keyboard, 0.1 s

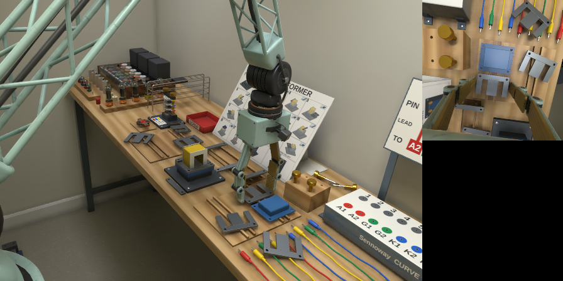R 157 602 905, 0 100 0, -83 0 -55, 104. Camera 639, 2 45 89, 100 -5 0

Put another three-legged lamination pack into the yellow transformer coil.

> x15
